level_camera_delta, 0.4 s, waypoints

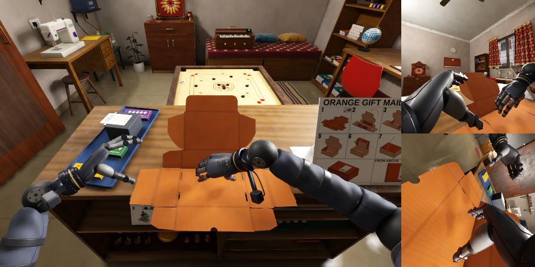R 55 523 383, 2 93 38, -100 1 3, 96, tips 16 -12 123, 22 105 125, 4 106 125, -13 107 122, -28 104 102. L -194 407 360, 84 45 29, -12 68 -72, 96, tips 15 12 123, 21 -106 124, 4 -105 125, -12 -106 122, -28 -103 103. Base. Head 0 40. Camera 555, 0 64 77, 100 0 0

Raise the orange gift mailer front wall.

R514499501464497501500t500500500i500501500r500500500l500500500 L542518436518500523500t500500500i500500500m500499500r500500500l500498500 B500500500
